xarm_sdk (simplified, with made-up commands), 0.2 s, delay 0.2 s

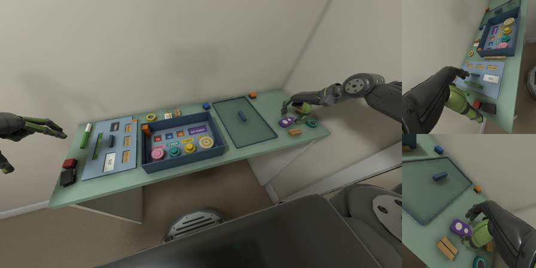R 397 -512 852, 0 0 -100, 97 24 0, 45, tips 15 17 124, 24 77 126, 6 77 125, -10 41 66, -21 39 60. L 380 339 967, 0 0 -100, -72 70 0, 96, tips 15 12 123, 24 -105 124, 6 -106 125, -10 -40 66, -21 -39 60. Base. Head -15 52. Camera 93 -21 1262, 60 -16 -79, -27 -96 0
right.set_servo_cartesian([397.0, -511.7, 852.5, -179.8, 0.0, 103.7])
right.set_gripper_position(400)
right.move_thumb(15.3, 16.6, 124.4)
right.move_index(23.5, 77.0, 125.7)
right.move_middle(6.4, 76.6, 125.2)
right.move_ring(-9.9, 40.5, 66.0)
right.move_little(-21.5, 39.3, 59.7)
left.set_servo_cartesian([380.0, 338.8, 966.9, 179.9, 0.0, -134.2])
left.set_gripper_position(850)
left.move_thumb(15.1, 12.3, 123.0)
left.move_index(24.0, -105.4, 124.4)
left.move_middle(5.9, -106.2, 125.3)
left.move_ring(-9.9, -39.9, 66.5)
left.move_little(-21.0, -39.1, 59.9)
base.move(0.0, 0.0, 0.0)
head.move(-15.5, 51.8)

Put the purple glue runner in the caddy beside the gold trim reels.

right.set_servo_cartesian([397.7, -512.5, 848.7, -179.8, 0.2, 103.7])
right.set_gripper_position(401)
right.move_thumb(15.4, 16.5, 124.4)
right.move_index(23.5, 76.6, 125.7)
right.move_middle(6.4, 76.6, 125.3)
right.move_ring(-9.9, 40.2, 65.7)
right.move_little(-21.4, 39.4, 59.8)
left.set_servo_cartesian([379.8, 339.1, 966.7, 179.9, -0.1, -134.3])
left.move_thumb(15.0, 12.0, 123.1)
left.move_index(24.0, -105.4, 124.3)
left.move_middle(6.0, -106.2, 125.3)
left.move_ring(-10.0, -40.2, 66.5)
left.move_little(-21.4, -39.2, 60.2)
base.move(0.0, -0.1, 0.0)
